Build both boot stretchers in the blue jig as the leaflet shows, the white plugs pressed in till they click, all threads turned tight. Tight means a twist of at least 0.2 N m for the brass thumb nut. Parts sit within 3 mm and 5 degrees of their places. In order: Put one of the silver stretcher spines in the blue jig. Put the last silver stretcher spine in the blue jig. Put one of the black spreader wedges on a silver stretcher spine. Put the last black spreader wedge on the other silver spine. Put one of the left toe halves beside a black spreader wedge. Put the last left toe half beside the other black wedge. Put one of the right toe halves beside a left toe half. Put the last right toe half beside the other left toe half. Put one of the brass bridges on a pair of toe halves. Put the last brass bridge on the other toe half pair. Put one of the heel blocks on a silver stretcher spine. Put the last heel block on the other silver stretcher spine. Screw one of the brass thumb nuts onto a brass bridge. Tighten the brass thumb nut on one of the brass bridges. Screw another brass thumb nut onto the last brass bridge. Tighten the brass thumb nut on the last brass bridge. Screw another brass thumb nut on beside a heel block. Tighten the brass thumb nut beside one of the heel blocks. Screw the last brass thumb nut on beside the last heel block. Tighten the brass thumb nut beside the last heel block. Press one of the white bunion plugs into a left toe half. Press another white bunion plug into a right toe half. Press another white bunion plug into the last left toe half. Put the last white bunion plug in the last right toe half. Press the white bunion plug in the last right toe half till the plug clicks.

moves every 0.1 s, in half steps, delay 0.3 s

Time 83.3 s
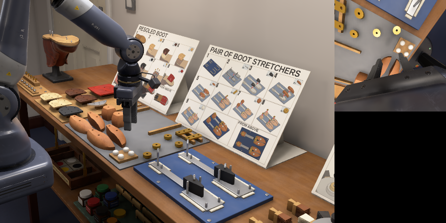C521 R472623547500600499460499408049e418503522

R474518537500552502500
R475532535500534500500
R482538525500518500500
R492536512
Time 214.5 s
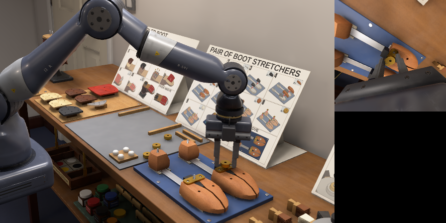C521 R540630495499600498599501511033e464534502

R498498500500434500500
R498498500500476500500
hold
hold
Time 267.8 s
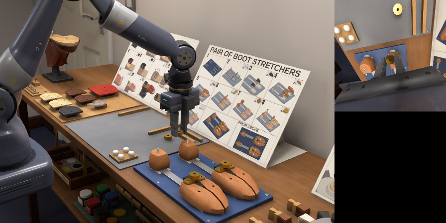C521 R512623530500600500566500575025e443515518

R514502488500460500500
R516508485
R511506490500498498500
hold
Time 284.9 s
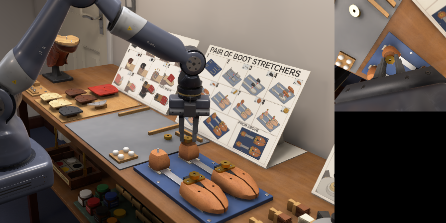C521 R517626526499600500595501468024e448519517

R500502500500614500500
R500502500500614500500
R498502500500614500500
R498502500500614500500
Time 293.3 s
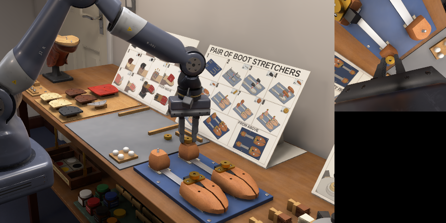C521 R517627526499600500400499505024e448519517

R500502500500614500500
R500502500500606500500
R500502500500566500500
hold
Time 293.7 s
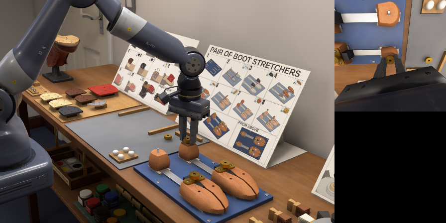C521 R517627526500600500445500583024e448519517

R500502500500504500500
hold
hold
R498502500500498500510
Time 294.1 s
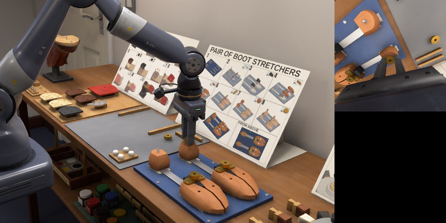C521 R517627526500600500463500593024e448519517

R498502500500498500509
hold
hold
R500498498500492500500
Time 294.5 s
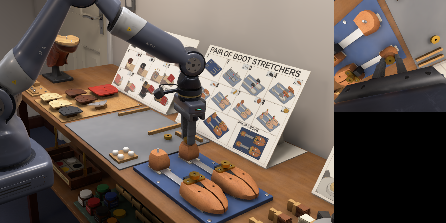C521 R517627527500600500463500593033e448519517

R500498500500452500500
R500498500500410500500
R498498500502390500500
R498498498502384500500
R498498498500384500500
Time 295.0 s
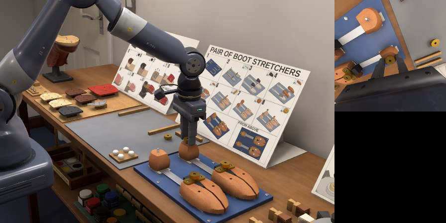C521 R517627527499600500434500575033e449519517

R500500498500384500500
R500500500500386500500
R498498500500386500500
R498498500500386500500
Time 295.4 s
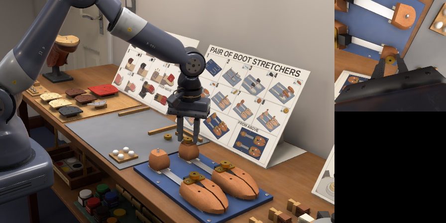C521 R517627527499600501400499509033e449519517

R498498498500386500500
R500498498500386500500
R500498500502384500500
R498500500502386500500
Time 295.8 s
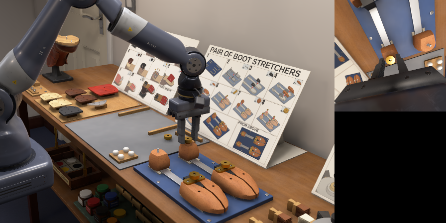C521 R517627527499600500435499424033e449519517

R498500498500384500500
R498498498500386500500
R500498500500384500500
R500498500500384498500
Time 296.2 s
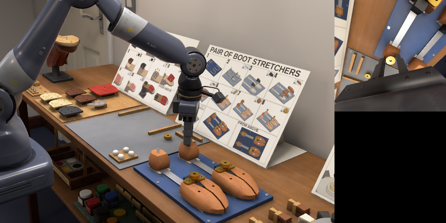C521 R517627527499600501504501400033e449519517

R498500500500384498500
R498498500500386500500
R500498498500384500500
R500500498500384500500
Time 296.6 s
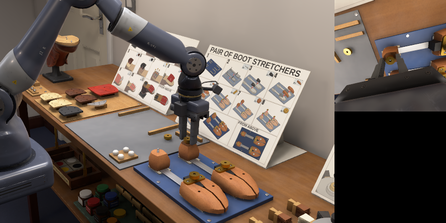C521 R517627527499600500579500438033e448519517

R498500500500394500500
R498498500500432500500
hold
hold
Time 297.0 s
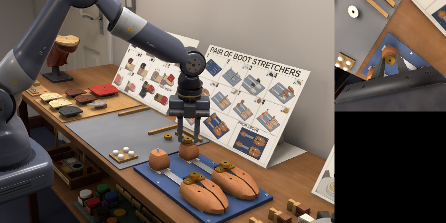C521 R517627526499600500598501519033e449519517

R500500500500500500500
hold
R498500500500500500467
R498498498
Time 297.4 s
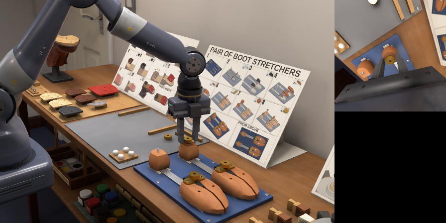C521 R517627527499600500593501538033e449519517

hold
hold
R500498500500508498500
R500498500500544500500
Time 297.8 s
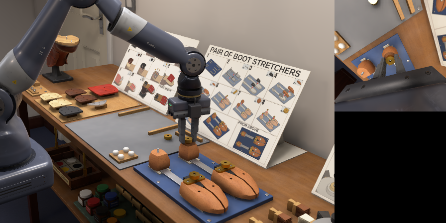C521 R517627527499600500593501538024e449519517

R500498500500584500500
R500498500500604500500
R498498498500608500500
R498498498500610500500
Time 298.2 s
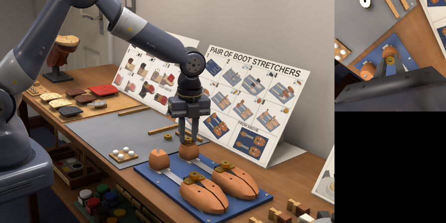C521 R517627527499600500600501506024e449519517

R498498500500608500500
R498498500500608500500
R498498500500610500500
R498498500500608500500
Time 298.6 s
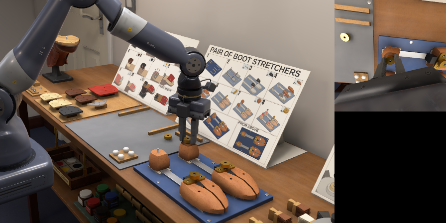C521 R517627526499600500574500432024e449519517

R498498500500608500500
R498498500500608500500
R498498500500608500500
R498498500500608500500
